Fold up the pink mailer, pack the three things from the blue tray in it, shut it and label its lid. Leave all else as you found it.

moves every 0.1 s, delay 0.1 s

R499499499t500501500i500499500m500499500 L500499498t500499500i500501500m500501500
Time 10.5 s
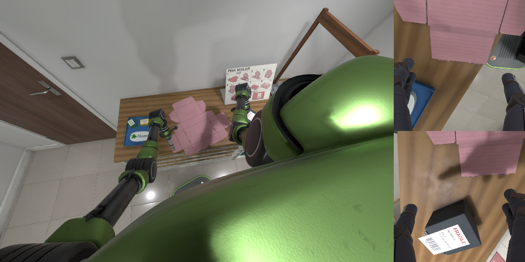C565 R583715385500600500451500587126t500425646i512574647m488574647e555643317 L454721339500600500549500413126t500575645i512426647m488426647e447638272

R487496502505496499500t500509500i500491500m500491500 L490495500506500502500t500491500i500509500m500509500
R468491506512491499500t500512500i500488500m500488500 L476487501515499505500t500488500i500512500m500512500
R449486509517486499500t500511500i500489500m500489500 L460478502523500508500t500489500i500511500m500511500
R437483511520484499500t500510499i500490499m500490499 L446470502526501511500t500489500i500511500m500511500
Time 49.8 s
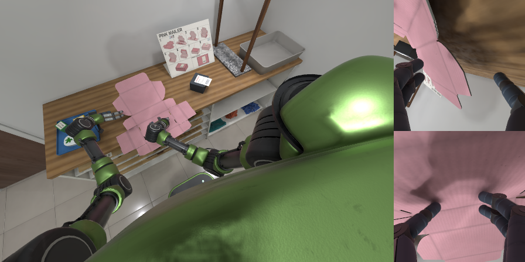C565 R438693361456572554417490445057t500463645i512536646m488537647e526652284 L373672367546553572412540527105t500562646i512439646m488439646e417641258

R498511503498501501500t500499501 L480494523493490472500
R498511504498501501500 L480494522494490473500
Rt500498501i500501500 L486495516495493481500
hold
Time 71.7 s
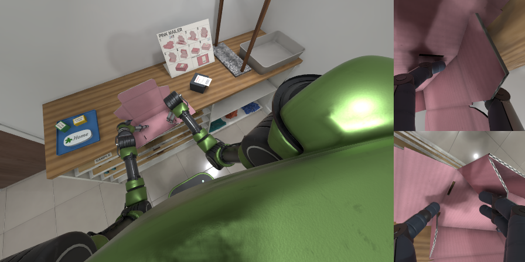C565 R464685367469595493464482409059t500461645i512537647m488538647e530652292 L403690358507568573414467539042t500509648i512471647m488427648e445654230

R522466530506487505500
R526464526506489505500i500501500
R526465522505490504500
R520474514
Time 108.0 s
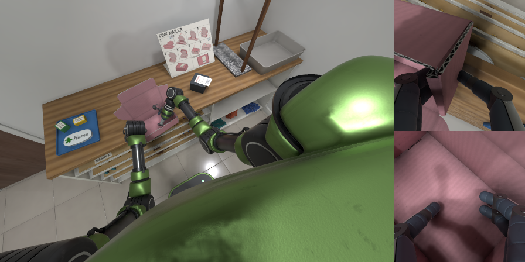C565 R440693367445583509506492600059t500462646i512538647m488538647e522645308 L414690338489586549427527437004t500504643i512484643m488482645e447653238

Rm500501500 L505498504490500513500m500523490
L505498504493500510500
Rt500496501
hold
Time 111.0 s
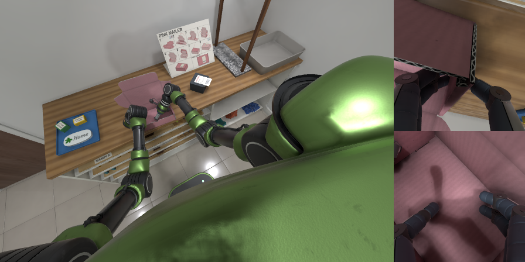C565 R434693379447583519522492597060t500460645i512538647m488538647e517640315 L404690357482588543419511443004t500504643i512484643m488480645e443646258

Rm500500499 L505499503t500502499i500497500m500497500
Rt500500502 L505490503t500502499i500495500m500496500
L504472502t500507499i500494501m500495500
L502455501t500513500i500495502m500498501
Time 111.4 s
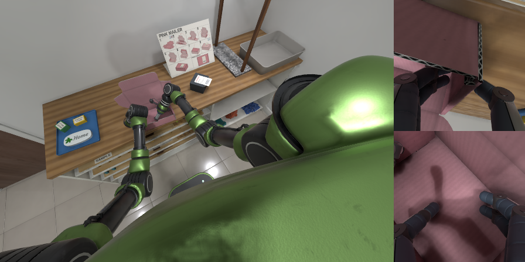C565 R434693379447583518521492597060t500461645i512538647m488538646e517640315 L405689358481588543419511442014t500511644i512481643m488477646e443646260

Rm500500501 L500447500500501500500t500514500i500498503m500501501
L494455500500504500500t500510501i500501502m500504501
L485471501499510500500t500502501
L480489502499512500500m500502500
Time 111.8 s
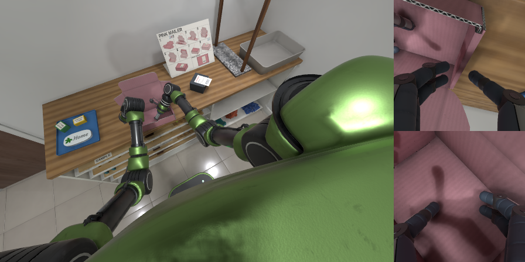C565 R434693379447583518521493597060t500461646i512538647m488537646e516640315 L405673358483588544418512444029t500524645i512478646m488477647e442645262

L482503502500511500500i500500501
Rt500500501 L488511501500507500500
Rt500501500 L495515500500504500500
Rt500501500 L498516500
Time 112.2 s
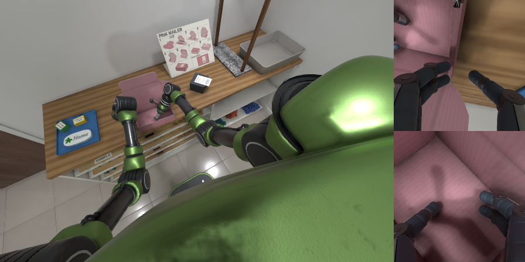C565 R434693379447583518521493597060t500461646i512538647m488537646e517640315 L400673359488588545412511454027t500523645i512478647m488479647e440645261

L500516500
L500514500
R500509499502500499500 L499514499
L499513499
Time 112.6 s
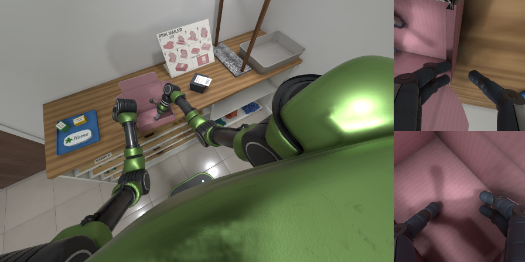C565 R433693379447583519522492597060t500461646i512538647m488538647e516640316 L400676360489588546412512455026t500523645i512479645m488479647e440645261

hold
hold
Li500500503
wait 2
R500497499t500499500 L499499499i500500503
R500485498 L499487498
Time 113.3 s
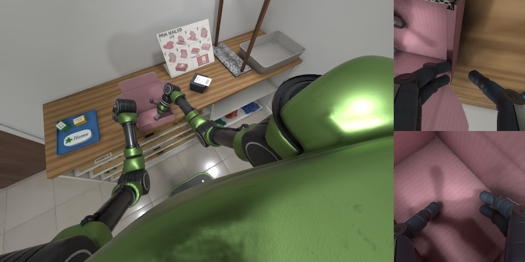C565 R433693379446582519522492597060t500461646i512538647m488538647e516640316 L399676360489588547412513455026t500523645i512479645m488479647e439645261

R502471497503502501500 L498476496i500500503
R506458497505505506500 L497466490
R513452495506508510500 L494463477i500501499
R519451496508509513500t500501500 L489466465
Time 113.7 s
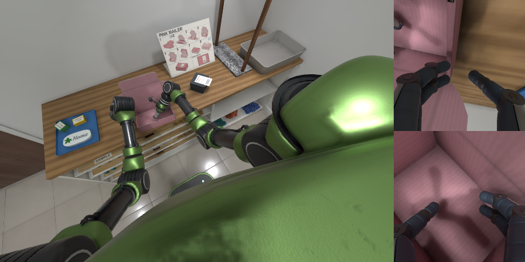C565 R435686377446582522524490597060t500461645i512538647m488538647e519642311 L400670357489589545412512455027t500523645i512478649m488479647e441645259

R527458501509507511500 L485470458i500500498
R535467507511504507500 L484474458
R543474513512501503500 L488482470
R544480514512500501500 L494491483
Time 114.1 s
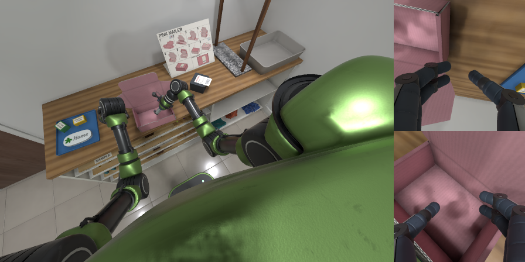C565 R444671379439571535534483593059t500461646i512538647m488538647e528648303 L395659345488588546412512455026t500523645i512479647m488479647e439648254

R533486510509500500500
R519493505505500500500
hold
hold
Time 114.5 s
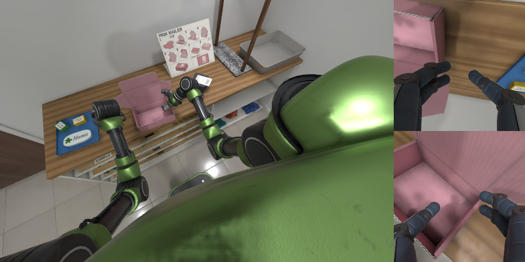C565 R454666382439567541534475591059t500461646i512538647m488538647e531649301 L394658342488588545412511455026t500523645i512479646m488479647e439648253

hold
L500499499
hold
hold
R501499498 L500499498
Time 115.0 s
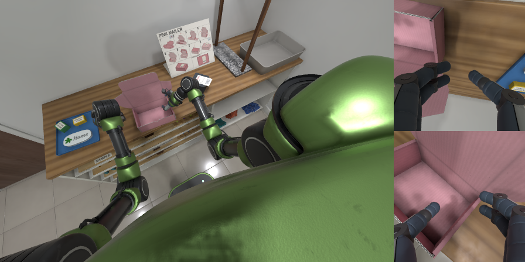C565 R454666382439567542534475591059t500461646i512538647m488538647e532649301 L394658342488588545412511455026t500523645i512479646m488479647e439648253

L500499498
hold
hold
R498495494511491500500t500496500i500504500m500504500 L497498476494512499500t500505500i500495500m500495500
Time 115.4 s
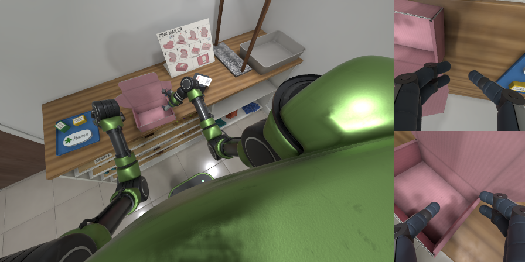C565 R454666382439567542534475591059t500461646i512538647m488538647e532649301 L394657342488588545412511455026t500523645i512479646m488479647e439648253

R496491490523482500500t500487500i500512500m500512500 L494496453487525498500t500513500i500487500m500487500
R494488486532474500500t500479500i500520500m500520500 L492495434482535498500t500520500i500480500m500479500
R493487484534472499500t500478500i500522500m500522500 L491494428481540500500t500525500i500475500m500475500
R493487484534470499500 L492495428482541502500t500522500i500477500m500477500
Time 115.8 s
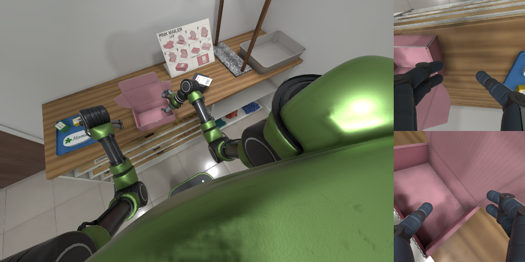C565 R452663379428554544513449585097t500442646i512556647m488556647e533651297 L392656325503595532402508483065t500542646i512460647m488460647e438650245

R493488485534470498500 L492495433483539504500
R493489486533469497500 L495497452488528504500
R493489486533468497500 L497498473493516503500
R492489485532467496500
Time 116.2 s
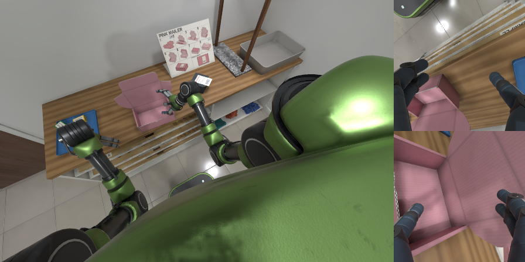C565 R450659374416541535485421559111t500435646i512564647m488563647e534651295 L390655307507599516402505518093t500556646i512445647m488445647e439652237

R492490485531467495500
R492491484530467494500
R492492484530467494500 L501499499
R491493484529466493500
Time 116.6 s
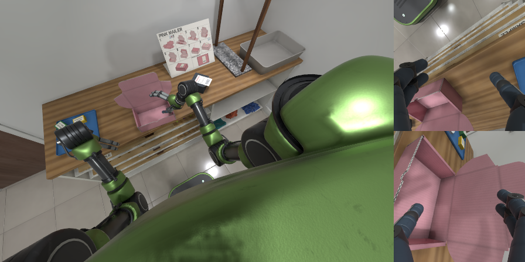C565 R447656369409538515465408520111t500435646i512564647m488563647e533651295 L390655306507599514402504519093t500556646i512445647m488445647e439652237

R490494483529466492500
R490495483528465491500
R490496483528465490500
R489496483528465490500
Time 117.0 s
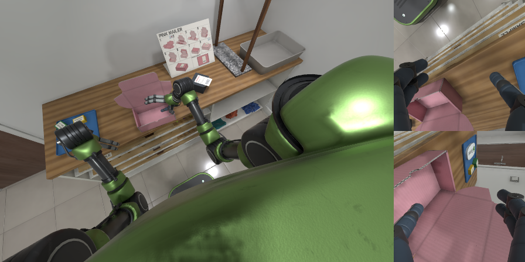C565 R444654364410544495458411480111t500435646i512564647m488563647e531650297 L390655306507599514402504519093t500556646i512445647m488445647e439652237

R489497483527465489500
R489498482527465488500
R489499482526466487500
R489501482526466485500
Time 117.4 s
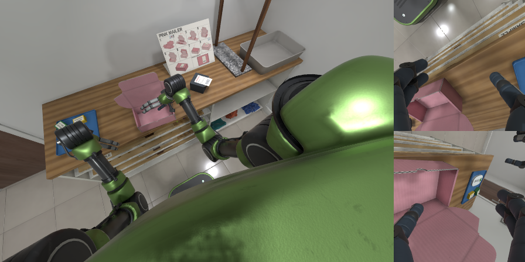C565 R440654357425561476466432435111t500435646i512564647m488563647e524648300 L390655306507599514402504519093t500556646i512445647m488445647e439652237

R489501483526466485500
R489503482525466484500
R489504483525466483500
R489507482525467481500
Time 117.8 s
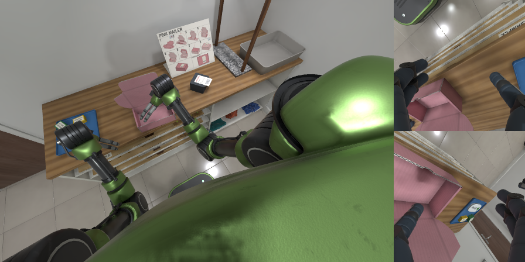C565 R437655352445578471484456412111t500435646i512564647m488563647e520647300 L390655306507599514402504519093t500556646i512445647m488445647e439652237

R489508483525467481500
R489509482524467480500
R490509482524468479500
R490509482524468478500
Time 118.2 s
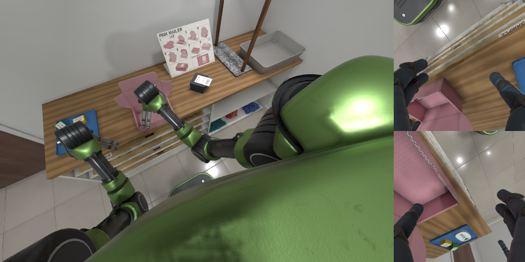C565 R434659346477596482517486403111t500435646i512564647m488563647e512645297 L390655306507599514402504519093t500556646i512445647m488445647e439652237

R490509483523471478500
R493506488516479484500
hold
R500501498503496497500
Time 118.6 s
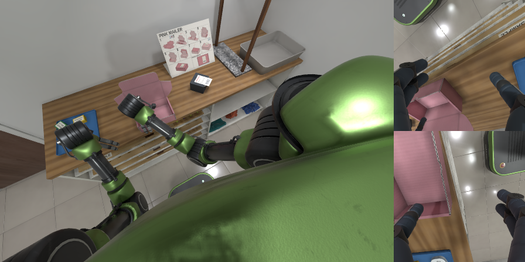C565 R431662343500600499541499409111t500435646i512564647m488563647e508644293 L390655306507599514402504519093t500556646i512445647m488445647e439652237

R501500499
hold
hold
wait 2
L502500499
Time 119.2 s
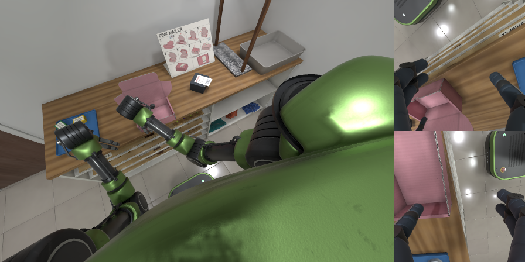C565 R431662343500600500542500409111t500435646i512564647m488563647e508644292 L390655306507599514402504519093t500556646i512445647m488445647e439652237

hold
hold
hold
hold
B502504500
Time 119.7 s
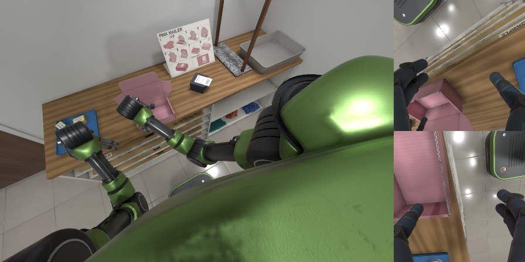C565 R431662343500600500542500409111t500435646i512564647m488563647e508644292 L390656306507599514402504519093t500556646i512445647m488445647e439652237

B505511500
L500500500 B509520500
L497501500500500499500 B512528500
L497501499 B516536500
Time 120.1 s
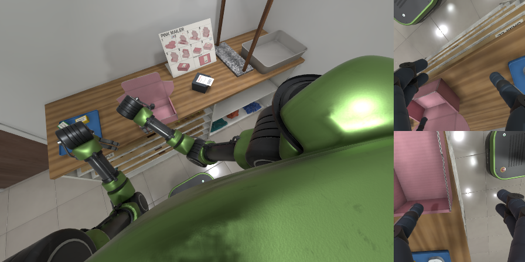C565 R430662343500600500542500409111t500435646i512564647m488563647e506644292 L390655306507599514402504519093t500556646i512445647m488445647e438652237

B519543500
B522549501
B524554501
B526559500
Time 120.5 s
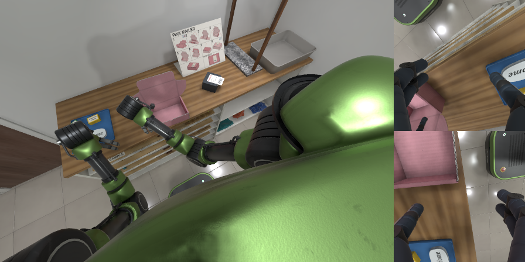C565 R431662343500600500542500409111t500435646i512564647m488563647e507644292 L390655306508599514402505519093t500556646i512445647m488445647e439652237

B527562500
B528564500
B529566501
B529567501
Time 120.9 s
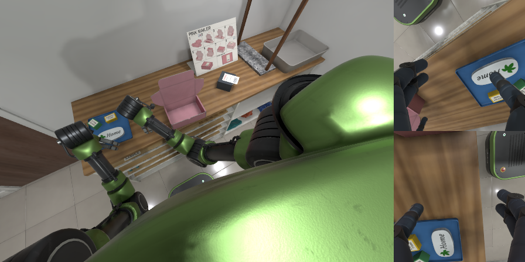C565 R431662343500600500542500409111t500435646i512564647m488563647e508644292 L390656306508599514402505519093t500556646i512445647m488445647e439652237

B529566501
B528563500
B527560500
B525556500
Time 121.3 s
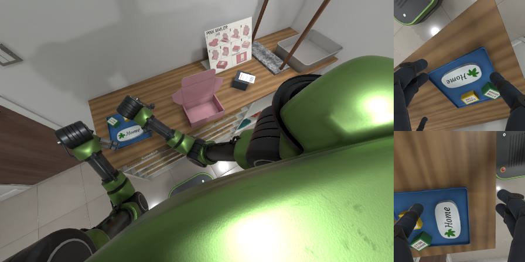C565 R432662343500600500542500409111t500435646i512564647m488563647e509644292 L391656306508599514402505519093t500556646i512445647m488445647e440652237

B523552500
B520546500
B517539500
B514532501
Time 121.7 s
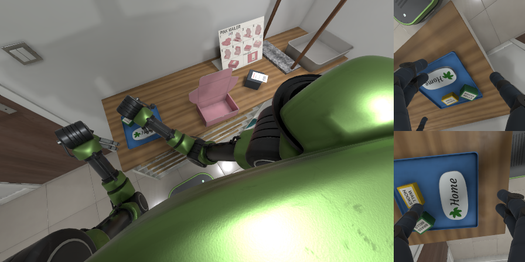C565 R432662343500600500542500409111t500435646i512564647m488563647e511644293 L391656306508599514402505519093t500556646i512445647m488445647e443652237

B511525501
B508517500
B504508500
hold
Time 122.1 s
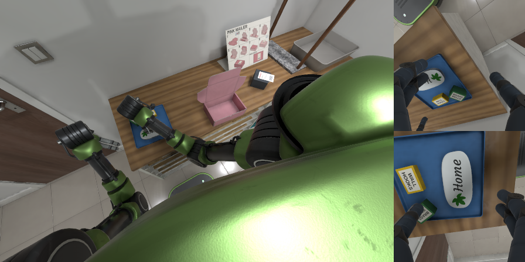C565 R432662343500600500542500409111t500435646i512564647m488563647e509644292 L391656306508599514402505519093t500556646i512445647m488445647e441652237

hold
hold
hold
hold
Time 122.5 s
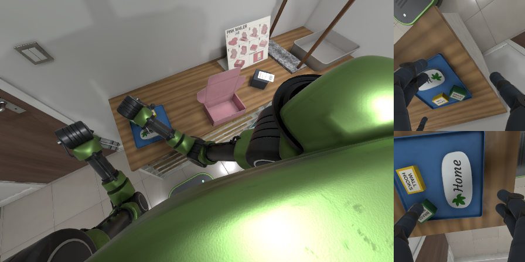C565 R431662342500600500542500409111t500435646i512564647m488563647e507644292 L390655306508599514402505519093t500556646i512445647m488445647e439652237

hold
hold
hold
R503523501t500497500i500502500m500503500 L499508520498506502500t500502500i500498500m500498500
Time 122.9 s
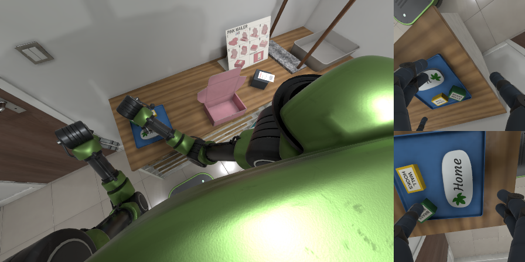C565 R431662343500600500542500409111t500435646i512564647m488563647e508644292 L390656306508599514402505519093t500556646i512445647m488445647e439652237

R504544502t500494500i500506500m500506500 L496518541495513504500t500504500i500497500m500497500
R505545502 L493526558493518506500t500503500
L492528564493520506500
R502509500 L492529565493521506500
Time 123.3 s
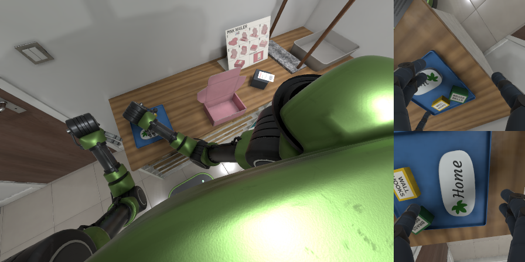C565 R432673343500600500542499409123t500430646i512569647m488569647e511646291 L388661319505600508405503532099t500559646i512443647m488443647e437651243

L493527561494520506500
L496519543496515505500
L499510523
L500503508
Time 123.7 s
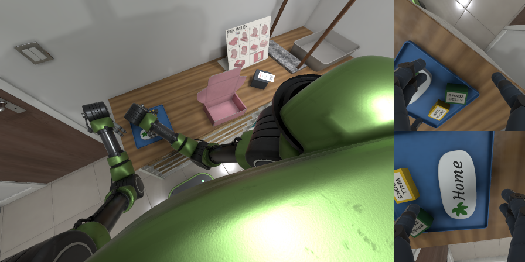C565 R432674343500600500542500409123t500429646i512570647m488569647e512647290 L386670336501600500414501551099t500559646i512442647m488442647e434647254

hold
hold
hold
R500505500t500508500i500492500m500492500
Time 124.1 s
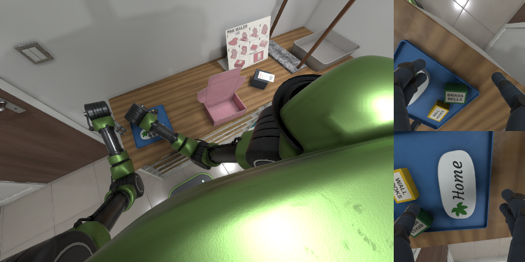C565 R432674343500600500542500409123t500429646i512570647m488569647e512647290 L386670338500600500415500552099t500559646i512442647m488442647e434646255

R499511500t500512500i500489500m500489500
R499516500t500511500i500489500m500489500
R499517500500501500500t500503500i500498500m500498500
R500518500t500516501i500488501m500488501
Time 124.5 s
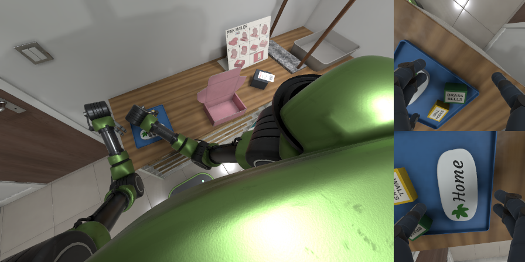C565 R432679343500600500542499409101t500441646i512559647m488558647e513647290 L386670338500600500414500552099t500559646i512442647m488442647e434646255

R500518500t500502500i500499500m500499500
R501518499t500516500i500488500m500488500
R501518499t500495499i500502499m500502499
R501518499m500503499
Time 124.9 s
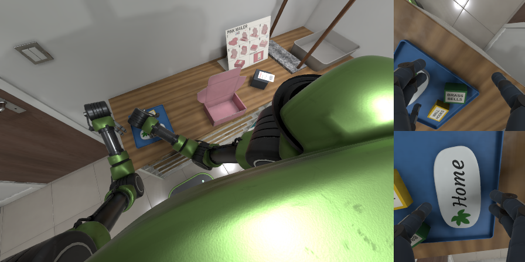C565 R431685343500600499541499409082t500452647i512551647m488550647e514647289 L386670338500600500414500552099t500559646i512442647m488442647e434646255

R501518499
R501518500
R501518500
R501513500
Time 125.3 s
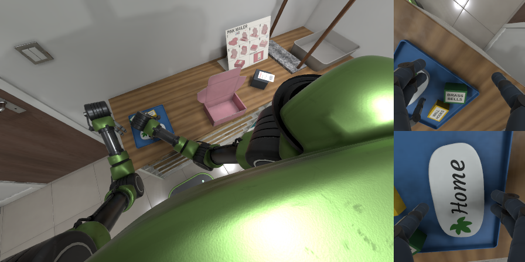C565 R431691343500600500541499409094t500444646i512555647m488555647e515648289 L386670338500600500414500552099t500559646i512442647m488442647e434646255

R501508499
hold
R501500499
hold
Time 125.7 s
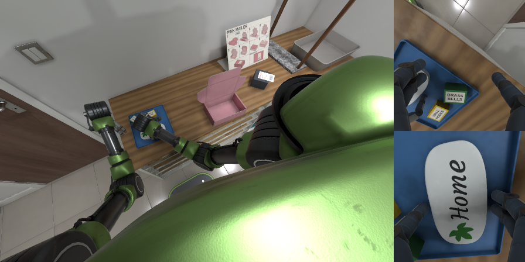C565 R432693343500600500541499409095t500444646i512555647m488555647e515648289 L386670338500600500414500552099t500559646i512442647m488442647e434646255

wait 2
Rt500503500i500496500m500496500
Rt500504500i500495500m500495500
Rt500504500m500495500
Rt500504500i500495500m500495500
Rt500504500i500495500m500495500
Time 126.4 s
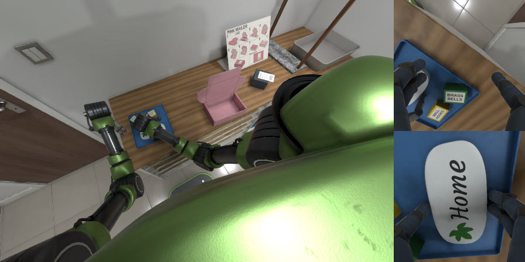C565 R432693343500600500541499409085t500448646i512550647m488550647e515648289 L386670338500600500414500552099t500559646i512442647m488442647e434646255

Rt500504500i500495500m500495500
Rt500499500i500495500m500495500
Rt500502500i500499500m500498500
Rt500508500i500495500m500495500
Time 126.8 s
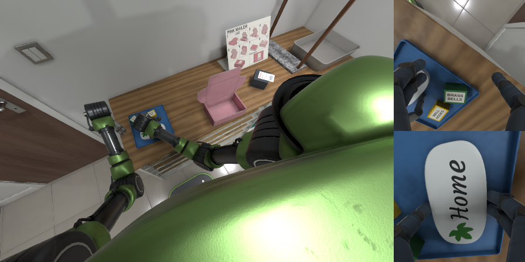C565 R432693343500600500541500409080t500450646i512547647m488547646e515648289 L386670338500600500414500552099t500559646i512442647m488442647e434646255

Rt500514500i500492500m500492500
Rt500515500i500490500m500490500
Rt500515499i500489499m500488499
Rm500488500
Ri500488500
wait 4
R501498499
R501494499
R501488499
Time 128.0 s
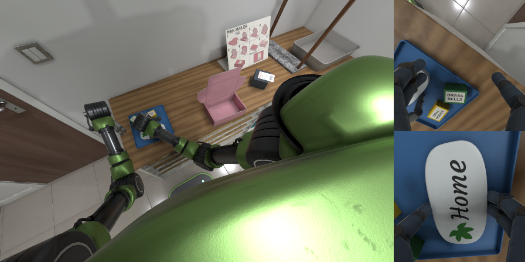C565 R432693343500600499541499409078t500451645i512546647m488547647e515648289 L386670338500600500414500552099t500559646i512442647m488442647e434646255

R501475500
R500463500
R500454500
R501451499
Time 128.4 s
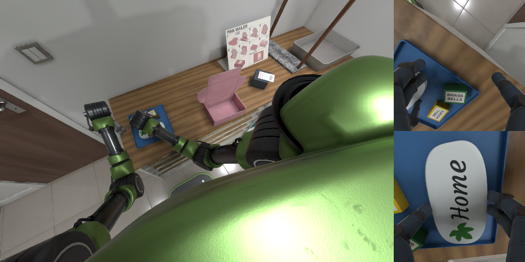C565 R432685343500600500541500409078t500451645i512547647m488547647e515648289 L386670338500600500414500552099t500559646i512442647m488442647e434646255

R501463499
hold
R501492499500500500500
hold
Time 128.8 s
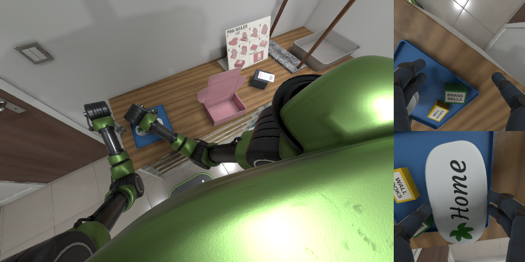C565 R432674343500600500541500409078t500451645i512547647m488547647e512646290 L386670338500600500414500552099t500559646i512442647m488442647e434646255

hold
hold
R517490485 L511499514t500497500i500502500m500502500
R534481471 L522499529t500486501i500510501m500510501
R549474459 L530498542t500495500i500504500m500503500
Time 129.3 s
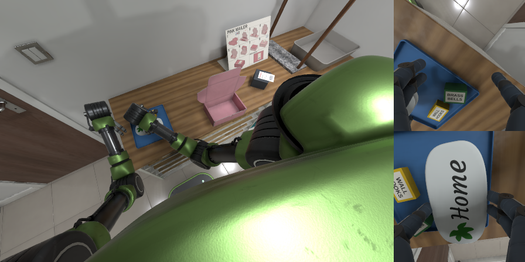C565 R432674342500600500541500409078t500451645i512546647m488547647e513647290 L386670338500600500414500552098t500558646i512443647m488443647e434646255

R554471456 L534498545t500484500i500513500m500513500
R555471454 L534498546t500506499i500497499m500497499
R551472456 L532499544
R537480468 L523499531
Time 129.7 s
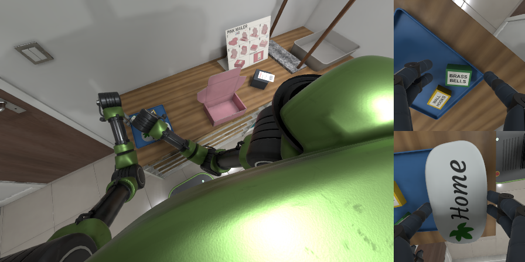C565 R450664327499600500541501409078t500451645i512547647m488547647e528652281 L397670354500600500414500552082t500549646i512450647m488450647e436640268

R521488482 L512499517i500496500
hold
R502498497
L500500499
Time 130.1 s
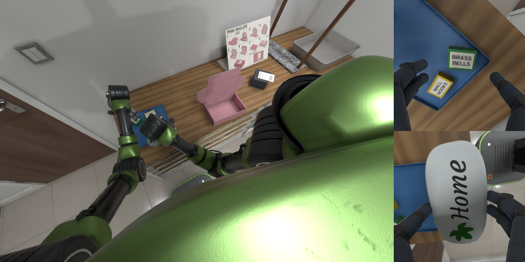C565 R457660321500600500541500409078t500451645i512547647m488547647e531653279 L401670361500600500414500552093t500556645i512445647m488445646e437638271

hold
hold
L500514500t500495500i500504500m500505500
L498529501i500505500
